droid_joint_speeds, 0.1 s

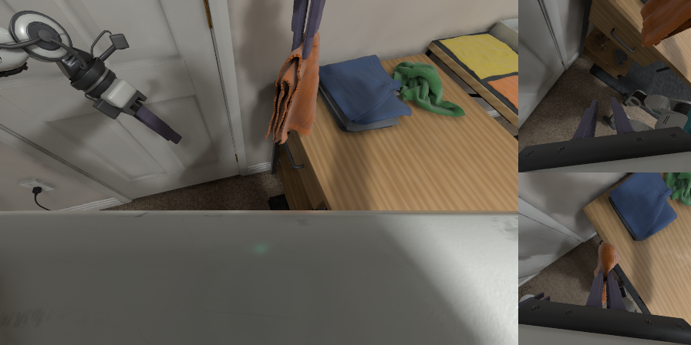R joints 110 19 -88 80 -79 101 90, 503 -80 1108, 9 -4 -100, -46 -89 0, 8. L joints 100 61 -111 101 -65 64 -2, 448 231 915, -3 -42 -91, -53 -76 37, 31. Torso joints 374. Base. Head 0 63. Camera 133 0 1322, 45 0 -89, 0 -100 0

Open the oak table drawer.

[0.02, 0.12, 0.00, 0.07, 0.04, 0.05, 0.19, 0.96, -0.29, -0.09, 0.05, -0.15, 0.28, -0.37, 0.29, 0.76, 0.000, 0.000, 0.000, 0.00, 0.00, 0.00]
